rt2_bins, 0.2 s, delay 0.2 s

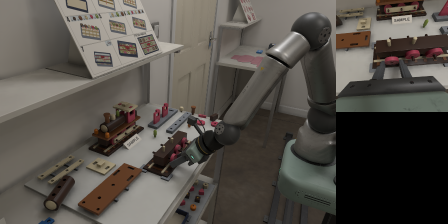R 470 341 46, 71 0 -71, 0 -100 0, 39. Base. Camera 167 1047 591, 40 -81 -43, -89 -46 4

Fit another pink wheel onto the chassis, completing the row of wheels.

0 131 128 128 128 128 128 178 128 128 128
